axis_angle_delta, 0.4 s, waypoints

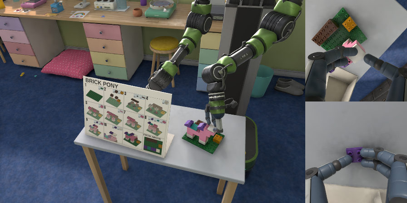R 397 -421 7, 0 0 -100, -16 99 0, 15, tips 0 -16 129, 12 16 131, -12 16 131. L 542 -88 127, 0 0 -100, 91 42 0, 19, tips 0 23 129, 12 -6 131, -12 -22 131. Base. Camera 1244 -96 848, -72 -26 -65, -30 95 -5

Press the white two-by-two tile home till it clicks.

right position: 0.0 0.0 0.0; gripper: 0.0; thumb: 0.0 0.7 -0.4; index: 0.0 -0.5 -0.2; middle: 0.0 -0.5 -0.3
left position: 0.0 -0.1 -0.9; gripper: 1.0; thumb: 0.0 -0.5 0.0; index: 0.0 0.2 0.0; middle: 0.0 0.5 0.0
base: 0.0 0.0 0.0
